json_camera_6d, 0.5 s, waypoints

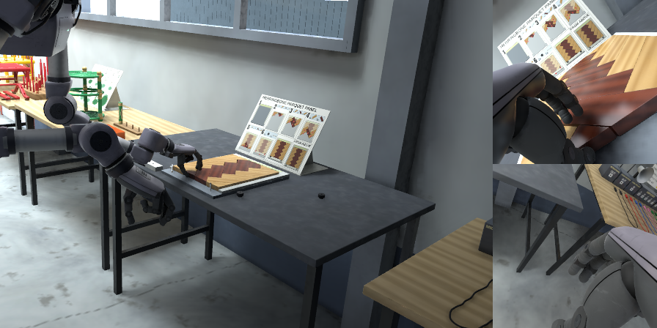R -234 129 1078, -7 95 30, 97 0 23, 56, tips 15 11 124, 24 82 125, 5 82 125, -11 40 66, -27 38 59. L -206 24 1756, 23 82 53, -73 50 -46, 39, tips 15 -20 124, 23 -74 126, 5 -74 125, -11 -40 66, -27 -38 59. Base. Camera 613, 7 -95 -30
{"right": {"position": [-0.234, 0.129, 1.078], "rotation": [-0.223, -0.311, 0.924, 0.972, 0.001, 0.235], "gripper": 0.056, "thumb": [0.015, 0.011, 0.124], "index": [0.024, 0.082, 0.125], "middle": [0.005, 0.082, 0.125], "ring": [-0.011, 0.040, 0.066], "little": [-0.027, 0.038, 0.059]}, "left": {"position": [-0.206, 0.024, 1.756], "rotation": [0.642, 0.279, -0.714, -0.731, 0.503, -0.461], "gripper": 0.039, "thumb": [0.015, -0.020, 0.124], "index": [0.023, -0.074, 0.126], "middle": [0.005, -0.074, 0.125], "ring": [-0.011, -0.040, 0.066], "little": [-0.027, -0.038, 0.059]}, "base": [0.000, 0.000, 0.000]}

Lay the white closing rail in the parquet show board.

{"right": {"position": [-0.234, 0.129, 1.078], "rotation": [-0.223, -0.311, 0.924, 0.972, 0.001, 0.235], "gripper": 0.056, "thumb": [0.015, 0.011, 0.124], "index": [0.023, 0.082, 0.125], "middle": [0.005, 0.082, 0.125], "ring": [-0.011, 0.040, 0.066], "little": [-0.027, 0.038, 0.059]}, "left": {"position": [-0.207, -0.001, 1.745], "rotation": [0.642, 0.280, -0.714, -0.744, 0.451, -0.492], "gripper": 0.038, "thumb": [0.015, -0.020, 0.124], "index": [0.023, -0.074, 0.126], "middle": [0.005, -0.074, 0.125], "ring": [-0.011, -0.040, 0.066], "little": [-0.027, -0.038, 0.059]}, "base": [0.000, 0.000, 0.000]}
